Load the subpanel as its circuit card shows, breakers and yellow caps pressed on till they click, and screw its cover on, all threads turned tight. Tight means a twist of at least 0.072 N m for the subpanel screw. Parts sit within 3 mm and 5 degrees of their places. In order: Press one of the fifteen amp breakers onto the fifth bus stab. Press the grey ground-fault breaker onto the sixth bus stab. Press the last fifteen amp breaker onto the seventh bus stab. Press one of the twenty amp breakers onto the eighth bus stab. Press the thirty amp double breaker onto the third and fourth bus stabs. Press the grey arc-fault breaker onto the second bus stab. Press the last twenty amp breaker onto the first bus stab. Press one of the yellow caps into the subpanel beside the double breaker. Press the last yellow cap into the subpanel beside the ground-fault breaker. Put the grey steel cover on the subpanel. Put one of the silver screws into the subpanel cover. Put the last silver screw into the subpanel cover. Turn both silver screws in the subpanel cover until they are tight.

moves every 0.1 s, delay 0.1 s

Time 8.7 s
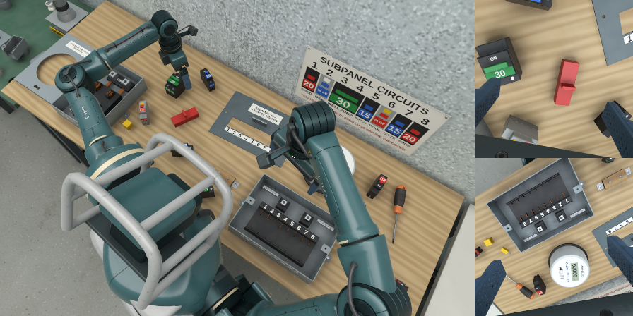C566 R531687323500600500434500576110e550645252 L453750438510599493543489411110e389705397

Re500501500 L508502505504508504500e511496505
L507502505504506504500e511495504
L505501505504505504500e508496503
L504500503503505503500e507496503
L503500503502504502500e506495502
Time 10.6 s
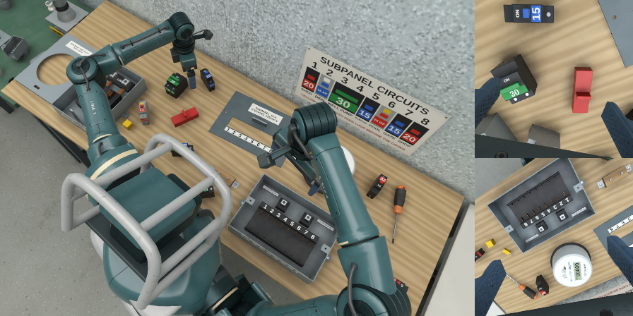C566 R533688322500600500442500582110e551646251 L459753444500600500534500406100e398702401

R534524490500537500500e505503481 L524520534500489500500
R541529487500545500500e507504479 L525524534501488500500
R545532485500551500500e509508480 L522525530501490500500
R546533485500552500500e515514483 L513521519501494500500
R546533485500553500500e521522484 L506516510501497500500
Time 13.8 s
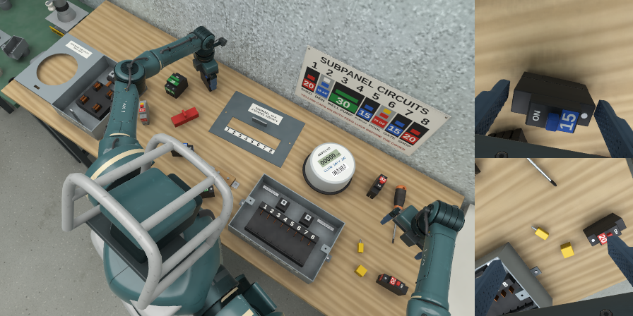C566 R611745298500600500563500422110e575681234 L471785462502600500551499414092e422714407

hold
hold
L499500500500500500460
L500500500500500500460
L500500500500500500460
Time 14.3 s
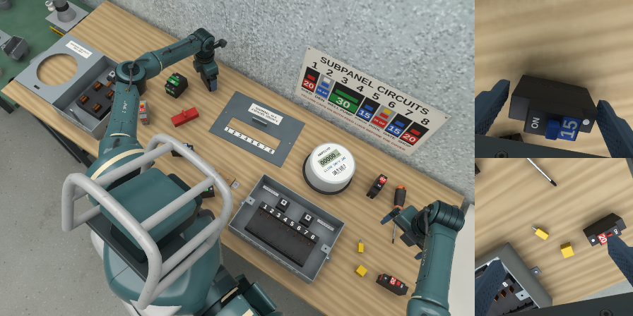C566 R611745298500600500563500422110e575681234 L471786462502600501551499414083e422714407

L500500500500500500460
L500500500500500500460
L500500500500500500490
L500500500500500500490
L500500500500500500490
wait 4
L500492500
L500481500
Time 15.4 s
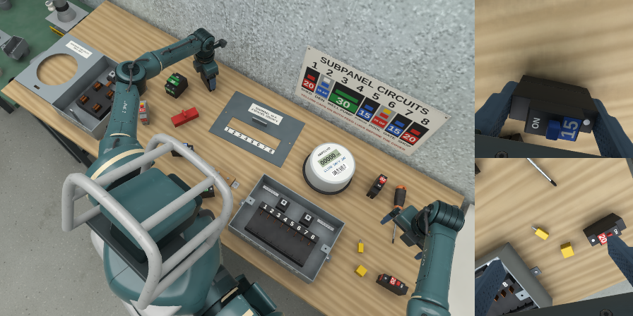C566 R611745299500600500563500422110e575681234 L471785462502600501551500414075e422713407

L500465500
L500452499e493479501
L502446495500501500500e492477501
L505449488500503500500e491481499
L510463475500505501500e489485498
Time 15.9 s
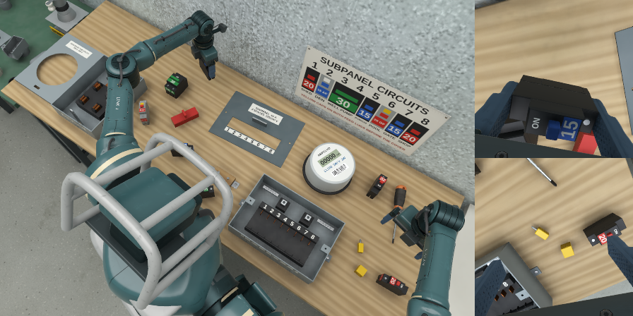C566 R611745298500600500563500422110e575681234 L472761459502600501549500413075e417704407

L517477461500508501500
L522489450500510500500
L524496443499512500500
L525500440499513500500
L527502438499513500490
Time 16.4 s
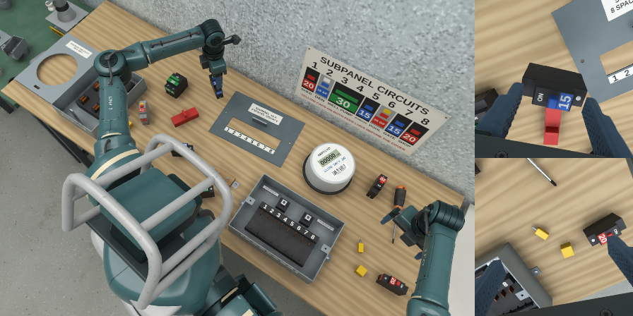C566 R611745298500600500563500422110e575681234 L484755433502600501532501405065e413702406

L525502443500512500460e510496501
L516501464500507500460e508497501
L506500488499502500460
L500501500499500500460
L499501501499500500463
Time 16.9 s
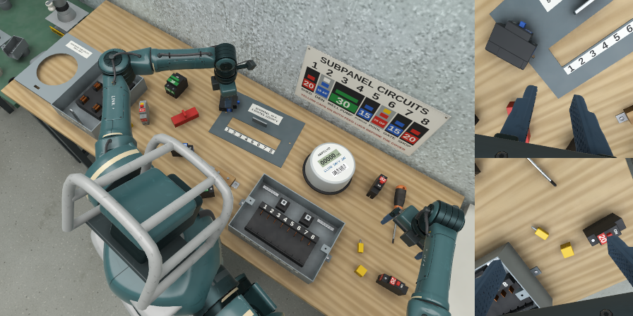C566 R611745299500600500563500422110e575681234 L491755418501600501521501402027e416701406

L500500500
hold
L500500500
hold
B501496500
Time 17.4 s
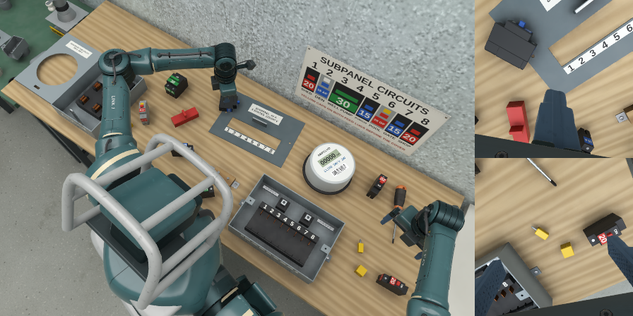C566 R611745298500600500563500422110e575681234 L491755418501600500521500402000e416701406

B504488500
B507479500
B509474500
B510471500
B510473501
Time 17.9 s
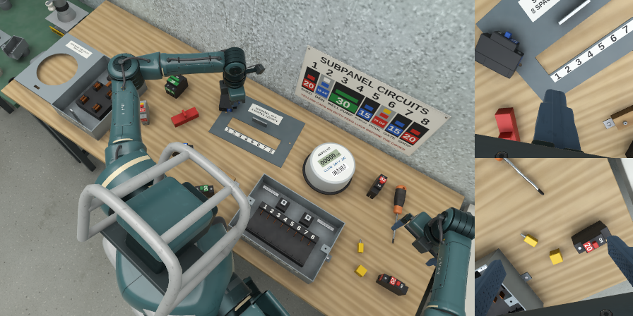C566 R621745293500600500563500422110e585681228 L500755412501600500521500402000e426701401

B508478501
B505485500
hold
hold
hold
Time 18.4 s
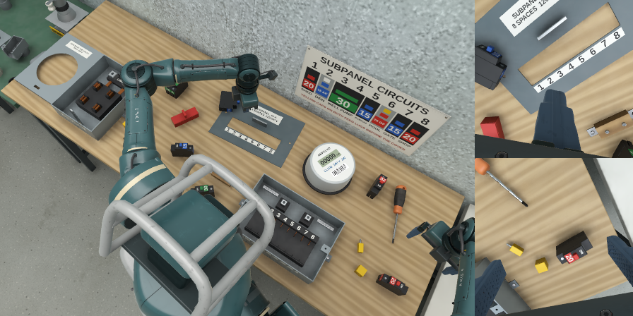C566 R627745289500600500563500422110e591681225 L506755409501600500521500402000e432701397

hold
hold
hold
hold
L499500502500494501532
